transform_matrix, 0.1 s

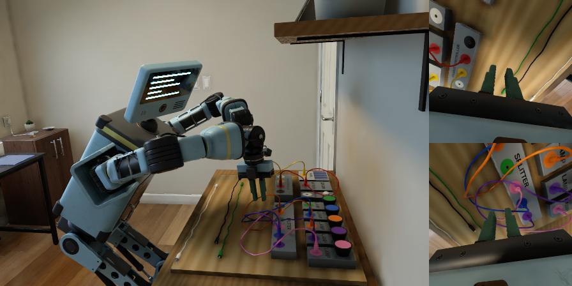R 595 -217 154, 11 -5 -99, 96 -26 12, 19. L 546 86 159, 16 2 -99, -97 -18 -16, 19. Base. Camera 663 -1324 631, -18 95 -25, 98 17 -6
right matrix: 0.266 0.958 0.111 0.595 0.964 -0.262 -0.046 -0.217 -0.015 0.119 -0.993 0.154; gripper: 0.019
left matrix: 0.185 -0.970 0.157 0.546 -0.983 -0.184 0.023 0.086 0.007 -0.159 -0.987 0.159; gripper: 0.019
base: 0.000 0.000 0.000

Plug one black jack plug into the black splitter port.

right matrix: 0.228 0.971 0.070 0.559 0.957 -0.211 -0.198 -0.213 -0.177 0.112 -0.978 0.151
left matrix: 0.123 -0.982 0.140 0.523 -0.979 -0.097 0.177 0.123 -0.160 -0.159 -0.974 0.155
